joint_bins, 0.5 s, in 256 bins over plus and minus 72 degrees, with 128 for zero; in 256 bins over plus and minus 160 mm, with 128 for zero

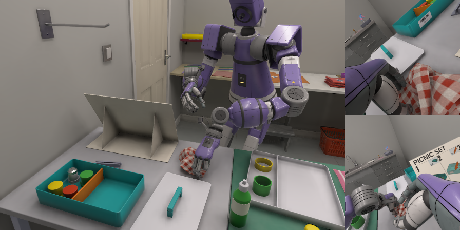R joints 30 12 -22 127 29 -69 59, 446 33 1023, 6 82 -57, 100 -7 0, 30, tips 15 24 124, 21 69 126, 4 69 125, -12 70 122. L joints 72 35 -73 82 26 -63 70, 588 180 835, 0 0 -100, -97 -24 0, 37, tips 15 -20 124, 23 -72 125, 6 -73 125, -10 -40 66. Torso joints 483. Base. Camera 1186 630 1388, -64 -66 -40, -73 69 2

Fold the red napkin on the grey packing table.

128 128 128 128 128 128 128 80 128 128 128 128 128 128 128 128 128 128 128 128 128 128 128 128 128 128 128 57 128 124 128 128 133 129 128 133 128 128 128 128 128 128 128 128
